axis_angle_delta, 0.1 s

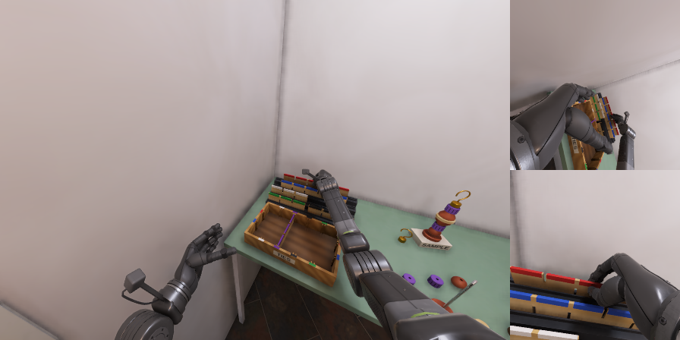R 674 -560 988, 59 -7 -80, 47 -78 42, 0, tips 15 38 123, 23 52 125, 7 53 124, -10 41 57, -22 40 53. L 392 -48 1098, 24 -96 13, -94 -20 27, 96, tips 15 12 123, 21 -106 124, 4 -106 125, -13 -107 122, -28 -104 102. Base. Camera 78 -31 1488, 82 -28 -50, -32 -95 0

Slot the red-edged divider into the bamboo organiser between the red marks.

right position: -0.4 0.5 2.8; rotation: 0.81 0.59 0.00 0.1; thumb: 0.3 2.6 -1.2; index: -0.3 -1.3 -0.6; middle: -0.2 -1.2 -0.6; ring: 0.0 0.0 -0.1; little: 0.0 0.0 0.0
left position: 0.0 0.0 0.0; rotation: -0.17 -0.99 0.00 0.1
base: 0.0 0.0 0.0
